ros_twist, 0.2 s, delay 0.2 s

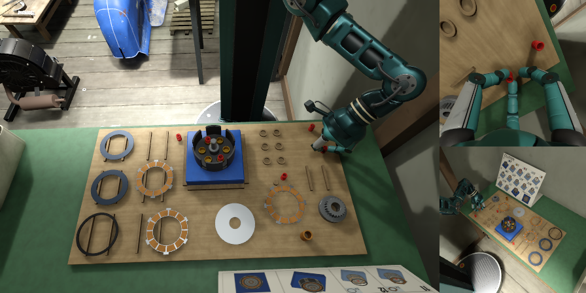R 344 291 859, -9 -2 -100, -64 77 4, 18, tips 0 -16 152, 18 11 153, -14 8 152. Base. Camera 715 92 1450, -45 -12 -89, -24 97 -1

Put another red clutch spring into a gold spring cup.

twist: {linear: {x: 0.036, y: -0.143, z: 0.135}, angular: {x: 0.00, y: -0.01, z: -0.22}}
gripper: {position: 0.015}
thumb: {thumb_x: 0.000, thumb_y: 0.000, thumb_z: 0.000}
index: {index_x: 0.000, index_y: 0.000, index_z: 0.000}
middle: {middle_x: 0.000, middle_y: 0.000, middle_z: 0.000}
cmd_vel: {linear: {x: 0.000, y: 0.000}, angular: {z: 0.00}}
